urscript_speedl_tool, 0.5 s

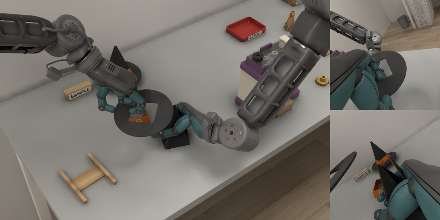R -22 789 762, -91 41 -5, -6 0 100, 14, tips 15 19 124, 21 47 125, 4 47 126, -12 86 121. L -96 705 721, 9 100 -3, -98 9 20, 20, tips 17 -22 106, 17 -70 108, 6 -44 67, -10 -42 60. Base. Camera 826, 0 69 72, 100 0 0

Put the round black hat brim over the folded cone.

speedl(in_tool([0.000, 0.012, -0.001, -0.23, 0.01, 0.11]), a=5) # right
rq_move(224) # right
set_thumb([0.000, 0.000, 0.000]) # right
set_index([0.000, 0.000, 0.000]) # right
set_middle([0.000, 0.000, 0.000]) # right
set_ring([0.000, 0.000, 0.000]) # right
speedl(in_tool([-0.091, -0.111, -0.011, -0.01, -0.05, -0.44]), a=5) # left
rq_move(208) # left
set_thumb([0.000, 0.000, 0.000]) # left
set_index([0.000, 0.000, 0.000]) # left
set_middle([0.000, 0.000, 0.000]) # left
set_ring([0.000, 0.000, 0.000]) # left
set_base([0.000, 0.000, 0.000])
